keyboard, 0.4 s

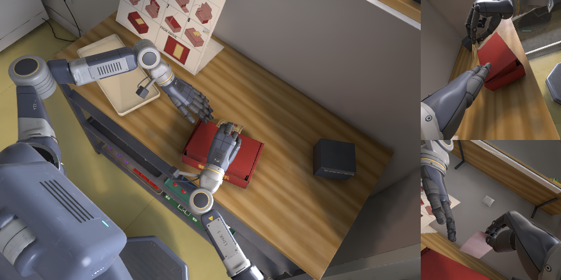R 120 893 478, 35 47 81, 17 -88 44, 0, tips 15 44 123, 24 52 125, 7 53 125, -10 43 56, -22 42 51. L -31 961 571, -7 100 -5, -95 -5 30, 29, tips 56 -104 75, 27 -143 97, 4 -153 102, -18 -145 98, -40 -123 85. Base. Camera 1889, 7 89 44, 100 -8 0

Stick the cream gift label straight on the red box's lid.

L> a3 f2 s13 x1
